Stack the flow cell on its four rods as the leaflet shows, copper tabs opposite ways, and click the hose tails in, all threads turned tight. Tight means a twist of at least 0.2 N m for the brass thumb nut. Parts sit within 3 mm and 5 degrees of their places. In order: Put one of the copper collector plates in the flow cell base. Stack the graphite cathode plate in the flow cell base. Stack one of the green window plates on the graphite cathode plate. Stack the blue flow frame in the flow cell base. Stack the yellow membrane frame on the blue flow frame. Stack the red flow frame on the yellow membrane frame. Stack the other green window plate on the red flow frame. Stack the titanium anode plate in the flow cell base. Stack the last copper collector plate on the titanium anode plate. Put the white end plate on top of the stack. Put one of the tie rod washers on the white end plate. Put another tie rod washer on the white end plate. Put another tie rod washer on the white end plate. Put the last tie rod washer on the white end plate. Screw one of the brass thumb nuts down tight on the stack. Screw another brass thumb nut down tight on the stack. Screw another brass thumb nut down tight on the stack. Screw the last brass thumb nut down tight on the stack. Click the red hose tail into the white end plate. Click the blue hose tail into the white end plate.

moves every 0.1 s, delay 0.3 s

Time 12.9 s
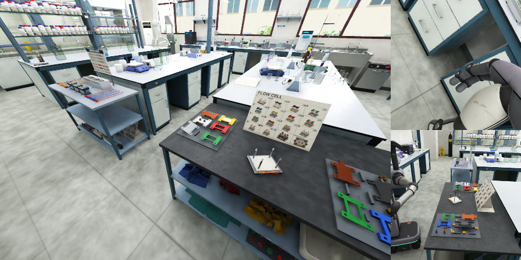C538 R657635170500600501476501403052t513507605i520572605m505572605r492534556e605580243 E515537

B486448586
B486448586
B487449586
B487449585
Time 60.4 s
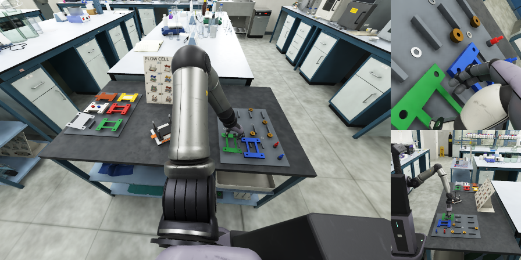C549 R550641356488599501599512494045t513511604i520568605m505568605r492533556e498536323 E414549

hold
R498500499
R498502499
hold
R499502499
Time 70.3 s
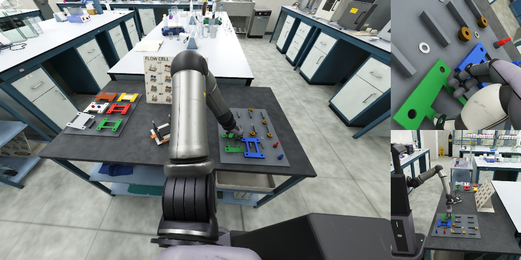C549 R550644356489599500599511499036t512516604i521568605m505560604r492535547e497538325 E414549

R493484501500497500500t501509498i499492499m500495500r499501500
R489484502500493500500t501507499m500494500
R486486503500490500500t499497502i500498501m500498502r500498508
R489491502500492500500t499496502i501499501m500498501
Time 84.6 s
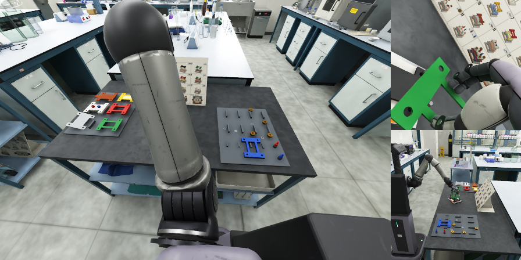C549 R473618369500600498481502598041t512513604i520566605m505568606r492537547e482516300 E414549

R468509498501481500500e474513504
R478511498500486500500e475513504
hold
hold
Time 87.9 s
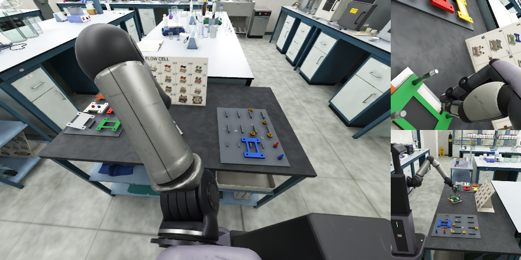C549 R456622368503600503449499586000t511536604i519540605m505542604r492534553e469522300 E414549

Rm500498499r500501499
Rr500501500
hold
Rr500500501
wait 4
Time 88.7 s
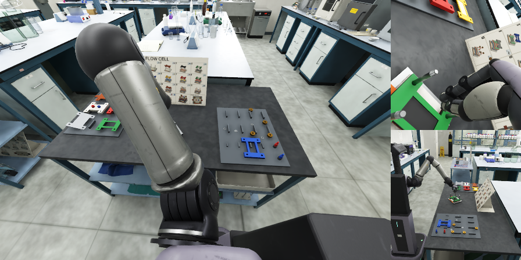C549 R456622368503600503449499586000t512536604i520541605m505543605r492535551e469522300 E414549

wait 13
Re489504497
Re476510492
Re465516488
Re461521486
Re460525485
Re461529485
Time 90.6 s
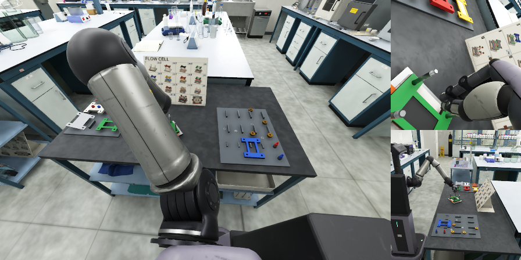C549 R456622368503600503449499586000t512536604i520541605m505543605r492535551e466523299 E414549

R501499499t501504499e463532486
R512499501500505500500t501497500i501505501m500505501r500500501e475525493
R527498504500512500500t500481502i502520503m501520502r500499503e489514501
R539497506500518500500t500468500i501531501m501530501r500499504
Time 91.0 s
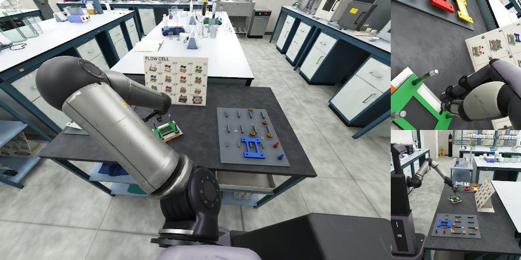C549 R456622368503600503449499586000t512536604i520541605m505543605r492535551e453530294 E414549

R546497506500522500500t500468500i501535500m500525500
R546498504500523500500i499522497m499519498
R544498503500524500500i499511498
R545499502500524500500i499503498
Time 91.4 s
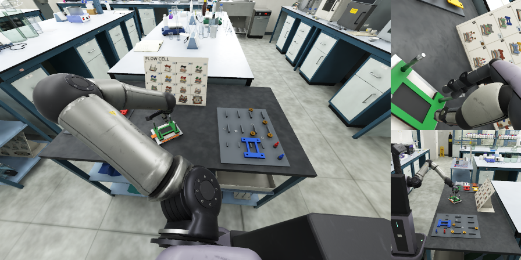C549 R465621370503600502461499592035t512516606i521561609m506565607r492534554e447536293 E414549

R547499501500524500500m500502500
R549500500500524500500
R549500499500524500500
R549501498500525500500
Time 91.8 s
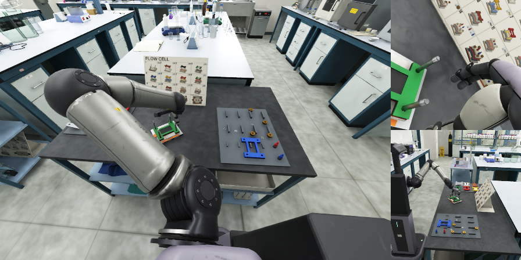C549 R480621371503600501488499599065t512500605i520577606m505578605r492534555e450536296 E414549

R550502496501525500500e508506516
R550503495501524500500e507508517
R550503493501524500500e510508518
R549504492500524500500e514504518
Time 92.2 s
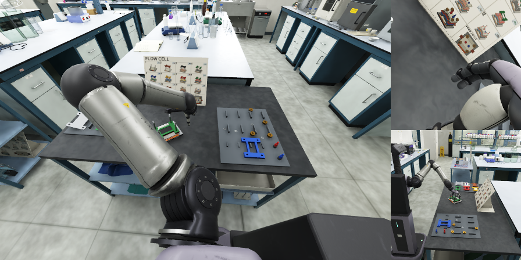C549 R496621371503600500516500599065t512500605i520578605m505578605r492534555e453536301 E414549

R549504490500524500500
R548504489500524500500
R548504488500524500500
R548503487500524500500
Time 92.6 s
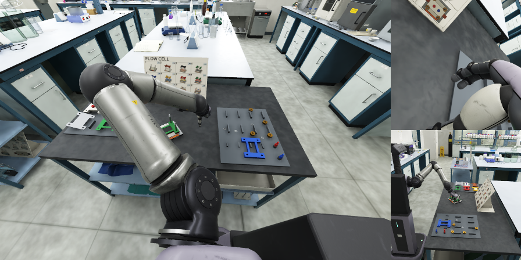C549 R513623369502600500543499590065t512500605i520578605m505578605r492534555e456538307 E414549

R547504485500524500500
R546504484501524500500
R546504483501524500500
R546504481501524500500
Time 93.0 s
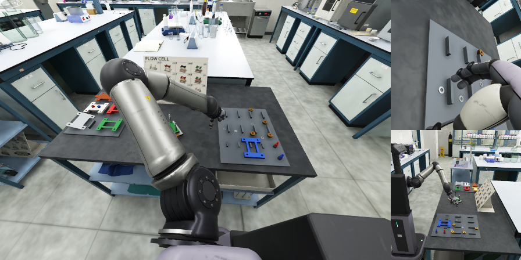C549 R529624366501600499566500575065t512500605i520578605m505578605r492534555e463538313 E414549

R545504480500524500500
R544504479500524500500
R542504479500525499500
R540503478501525499500
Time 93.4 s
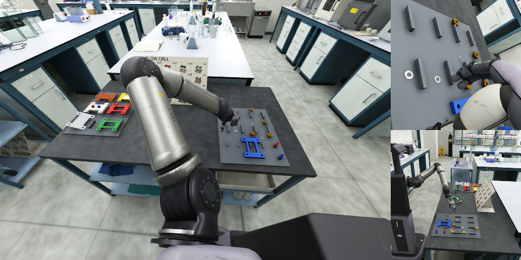C549 R544626360500600499584500554065t512500605i520578605m505578605r492534555e470539318 E414549

R537503479501525499500
R537503478501524500500
R537503477501524500500
R536503476500522500500
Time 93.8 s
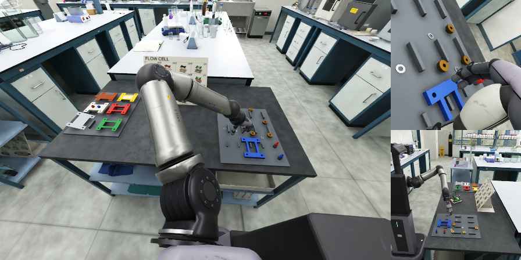C549 R558628353500600499596500528065t512500605i520578605m505578605r492534555e475545324 E414549

R532503478500519500500
R522502484500512500500
R512501490
hold
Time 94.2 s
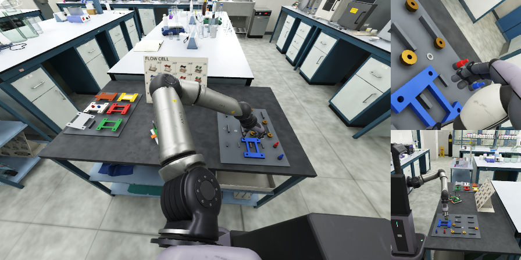C549 R571629346500600500600500501065t512500605i520578605m505578605r492534555e480554329 E414549

R500499498
hold
hold
hold
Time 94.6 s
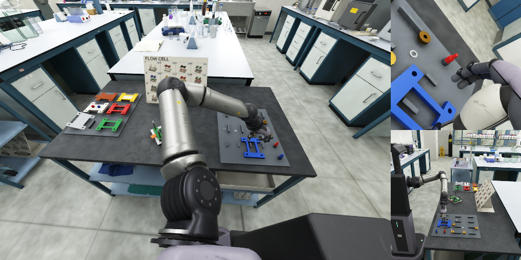C549 R575630343500600500600500493065t512500605i520578605m505578605r492534555e484557331 E414549

R499510499
R498520499
R498525499
R499524500501501500500
R499522499
R499520499
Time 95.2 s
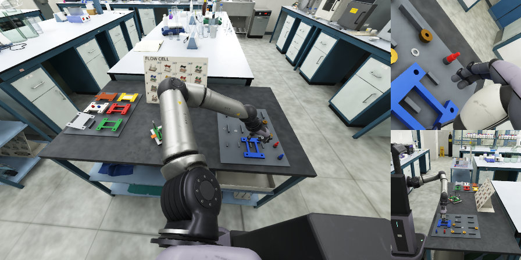C549 R575632343500600500600500494065t512500605i520578605m505578605r492534555e484558332 E414549

R499519499500500500500
R499518499
R499512499
R499506499
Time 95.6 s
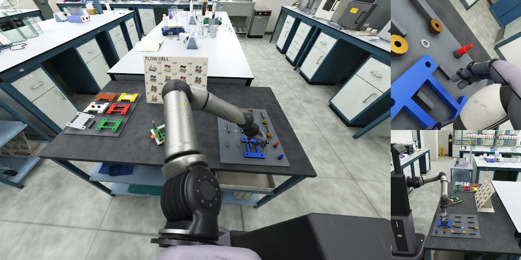C549 R575640343500600500600500493065t512500605i520578605m505578605r492534555e487560333 E414549

hold
hold
hold
Rt500503500i500493501m500495500
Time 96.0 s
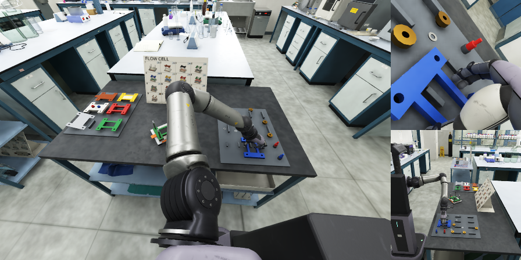C549 R575645343500600500600500493065t512500605i520578605m505578605r492534555e489562333 E414549

hold
Ri500494500m500495500
Rt500503500i500501500m500495500
Rt500503500m500495500
Rm500495500
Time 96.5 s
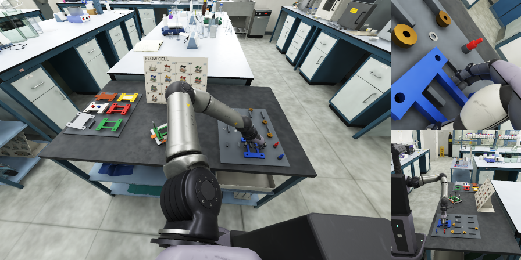C549 R575645343500600500600500493059t512502605i520573606m505574605r492534555e489562333 E414549

Rt500500499m500499500
Rt500505500i500497500m500497499
Rt501513500i499493500m500494499r500500498
Rt501519499i499490499m500491498
Rr500500497
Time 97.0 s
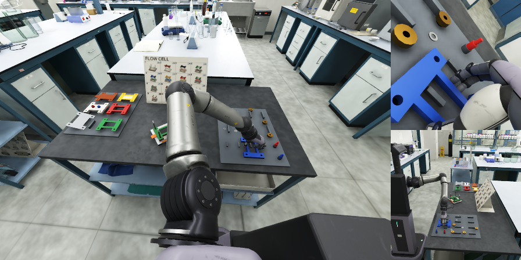C549 R575645343500600500600500493056t513504604i520574606m505571605r492534555e489562333 E414549

Rt501519498i500491499m500488498
Rr500500498
Rt500519498r500500498
Rr500500498
hold
Rr500500498
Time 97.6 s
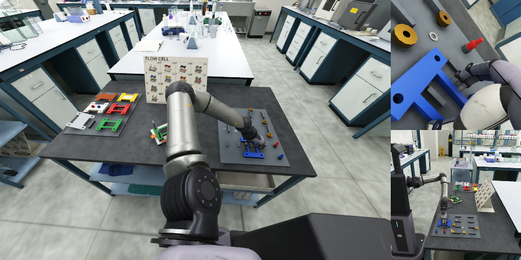C549 R575645343499600500600501493051t513506605i520570605m506570605r492534552e489562333 E414549

hold
R500497499
R499489499r500501498
R497479500500499500500
R490474504500494500500
R482475509500488500500
R472479515500482500500r500501499
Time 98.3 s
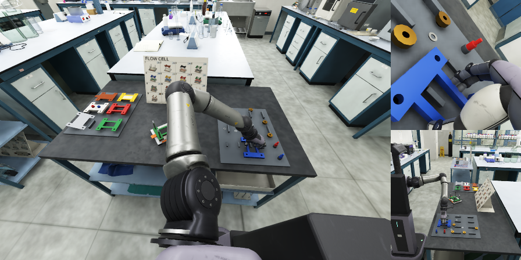C549 R575645343500600500600500493051t513506605i520570605m506570605r492534549e489561333 E414549

R466483519500479500500
R462486520500477500500
R460487520500476500500
R459487520500475500500
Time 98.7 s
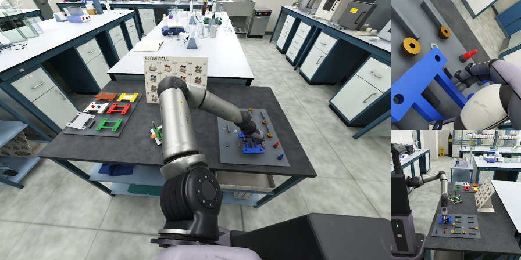C549 R570637346499600500600501504051t513506605i520570605m506570605r492535547e483556331 E414549

R458487519500475500500
R457487518500475500500
R457488518500475500500
R456488517500475500500
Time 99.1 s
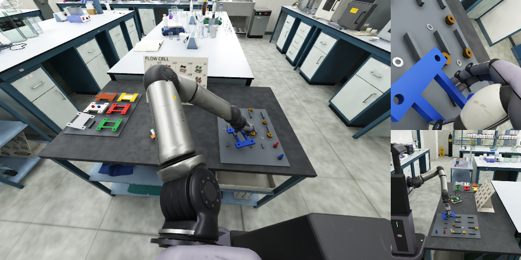C549 R557633353500600500595500531051t513506605i520570605m506570605r492536547e478545325 E414549

R455488517500475500500
R455487516500475500500
R454487516500475500500
R454487515500476500500
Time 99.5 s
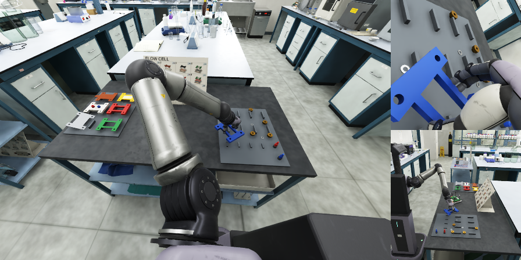C549 R543629360500600500582500557051t513506605i520570605m506570605r492536547e470541320 E414549

R453488514500476500500
R453488513500476501500
R452487511500475501500
R452487509500475500500
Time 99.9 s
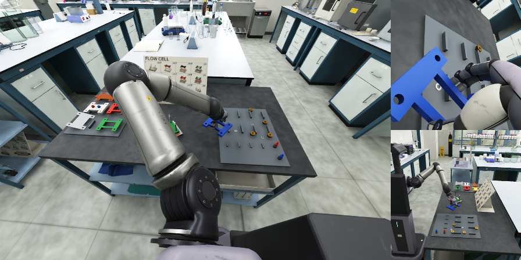C549 R528625366500600500563500578051t513506605i520570605m506570605r492536547e462540313 E414549

R452487506500475500500
R452488504500475500500
R451489502501475501500
R451492501501475501500
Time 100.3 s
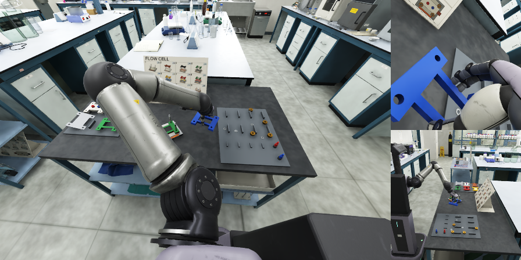C549 R512621370500600500538500592051t513506605i520570605m506570605r492536547e457538307 E414549

R452494501500476500500
R453497501500476500500
R453498500500476500500
R453499499500475501500
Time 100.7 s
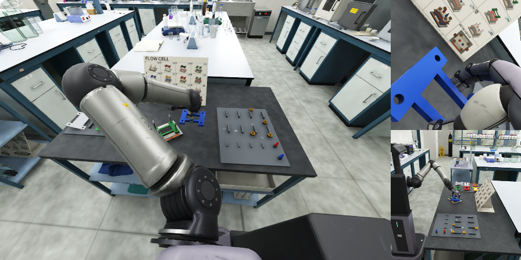C549 R496618371500600500510500600051t513506605i520570605m506570605r492536547e453535301 E414549

R453499498500475501500
R452499497500475501500
R454500496500476500500
R460505495500479500500
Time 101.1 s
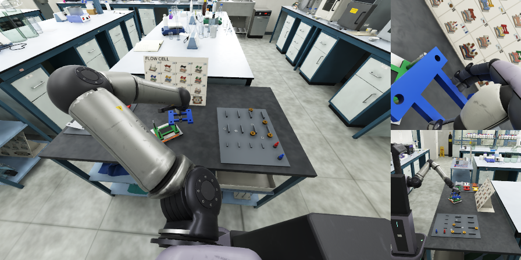C549 R480617372500600500482500598051t513506605i520570605m506570605r492536547e451535297 E414549

R469510496500483500500
R481509497500489501500
hold
R497501499
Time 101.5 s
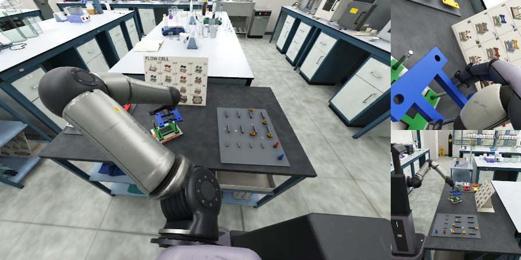C549 R465618371500600500455500589051t513506605i520570605m506570605r492536547e450535295 E414549

hold
hold
Rt502519498r500501500
R500501499501500499500
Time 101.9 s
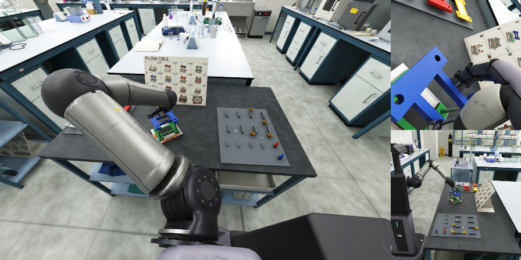C549 R460620370500600500447500585051t513506605i520570605m506570605r492536547e449536295 E414549

R500506500501501498500
R499508500501501497500
R500506500
R500502499
hold
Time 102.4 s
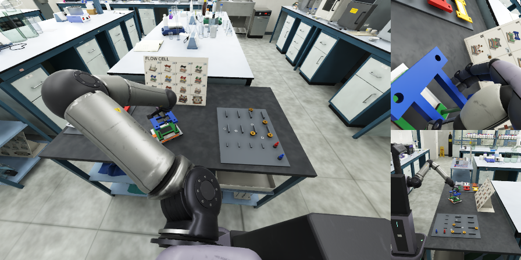C549 R459621370500600501447500585051t514506605i520570605m506570605r492537547e449536295 E414549

hold
hold
R500499499t500519498
hold
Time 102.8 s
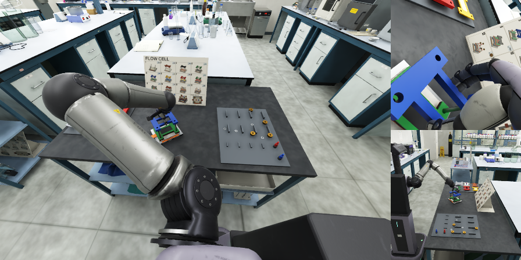C549 R459623371502600501448500585051t514506605i520570605m506570605r492537547e448537296 E414549

hold
R500499499500499500500
R500499500500498500500
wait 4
Rt499519498
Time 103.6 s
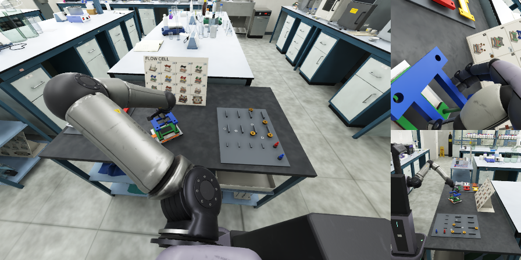C549 R459623371502600501446500584051t514506605i520570605m506570605r492537547e448537296 E414549

hold
hold
hold
hold
R500500499
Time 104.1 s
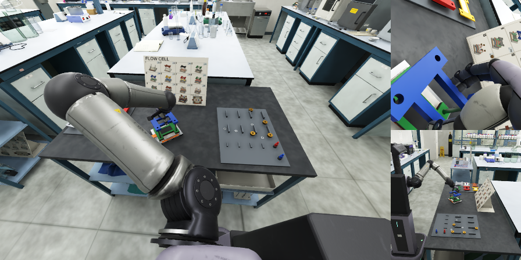C549 R459623371502600501446500584051t513506605i520570605m506570605r492537547e448537296 E414549

R500501499
hold
R501501499
R501501499
R501502499
hold
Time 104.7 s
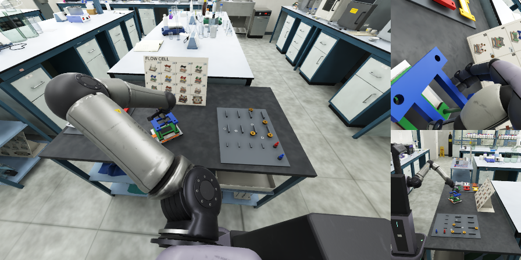C549 R459623371502600501446500584051t512506605i520570605m506570605r492537547e448538296 E414549

R500500499
hold
hold
hold
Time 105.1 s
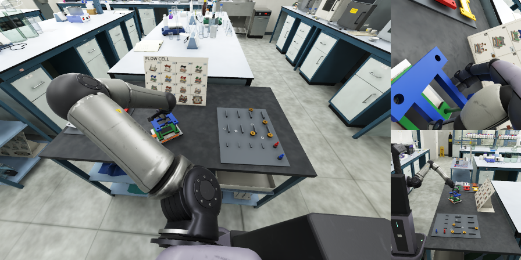C549 R459624371502600501446500584051t513506605i520570605m506570605r492537547e448538297 E414549

R500505499
R500511499
R500516499e495513506
R500517499e495514506
R500520498500501500500e495514507
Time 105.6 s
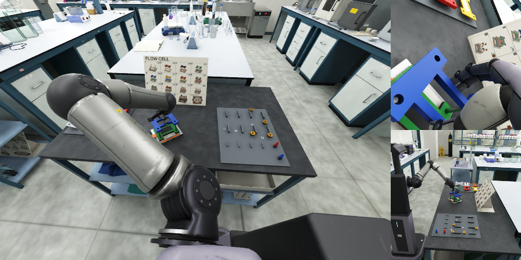C549 R459625371502600501446500584051t512506605i520570605m506570605r492537547e448538297 E414549

R501525499
R501520500
R501516498501500500500
R500514498
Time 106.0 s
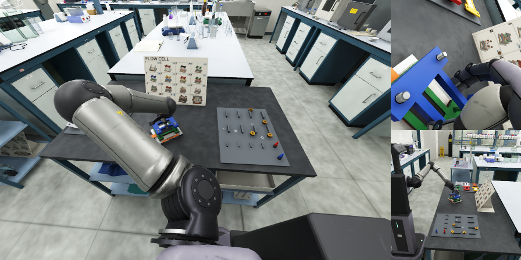C549 R459631371502600501447500585051t512506605i520570605m506569605r492537547e447542299 E414549

R500511499
R500508499
R500505499
hold
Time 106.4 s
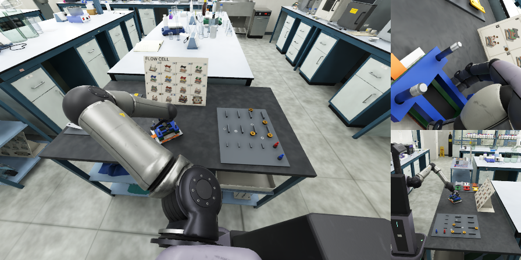C549 R459637371502600502447500585051t512506605i520570605m506569605r492537547e446547301 E414549

Rt501515499i499494500m499491498
Rt500505500i500498500m500497500
Rt500499500i500501500m500501500
Rt500498500i500502500m500502500
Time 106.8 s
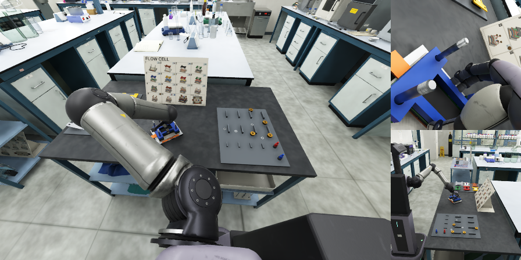C549 R459639371502600502447500585051t512506605i520570605m506569605r492537547e446548302 E414549

Rt500497500i500503500m500503500
Rt500496500i500504500m500504500
Rt500495500i500506500m500506500r500499504
Rt500498500r500497505
Rr500498506
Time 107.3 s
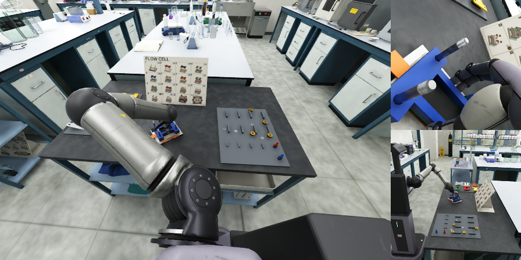C549 R459639371502600502447500585056t512503605i520572605m505572605r492537547e446548302 E414549

R500498499r500499505
R500496499t500501500r500500504
R501493499
R501492499
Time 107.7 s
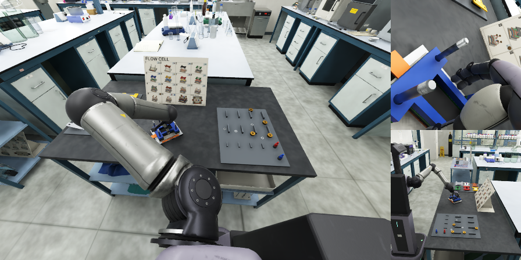C549 R459639371502600502447500585065t512500605i520577605m505577605r492534551e446548302 E414549

hold
hold
hold
hold
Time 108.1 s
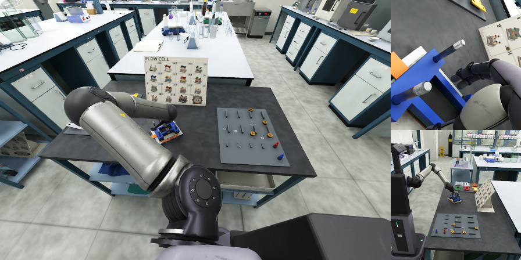C549 R459638371502600502447500585065t512501605i520578605m505577605r492534555e446547301 E414549

R500484499t500504500i500495500m500495500
R500470500500501500500
R499458506500503500500t500504500i500495500m500495500
R499457514500506500500t500501500i500499500m500499500
R499467525500512500500t500506500i500497500m500497500
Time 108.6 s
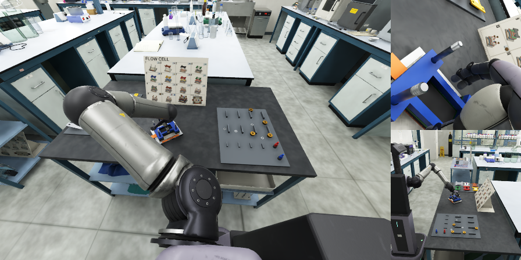C549 R459636371502600501447500585063t512501605i520577605m505577605r492534555e446546301 E414549

R499480534500517501500t500503500i500499500m500499500
R499490540500520501500t500506500i500496500m500497499
R498495543501521501500t500499500i500501500m500501500
R498496541501522501500t500499500i500501500m500501500e498523516
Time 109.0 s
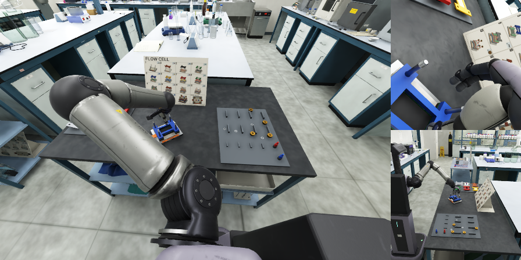C549 R459623375502600501452500588055t512505605i520572605m505572605r492534555e448539298 E414549

R498497540501522501500e495529515
R498497541501522501500e495535517
R498497542501522501500e498538520
R498498540501519502500e501539520
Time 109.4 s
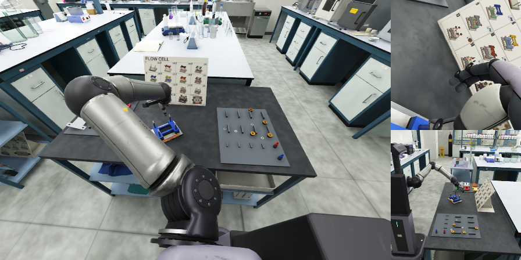C549 R458621388502600500474500597051t512508605i520571605m505571605r492534555e449543303 E414549

R498498534501515502500e505533519
R499498521501509501500
R499498510
hold
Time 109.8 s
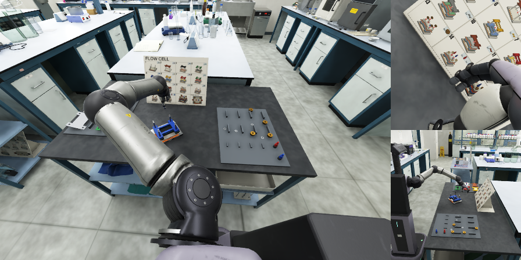C549 R458620402501600500498500600052t512507605i520572605m505572605r492534555e448555309 E414549

hold
hold
hold
B502499500
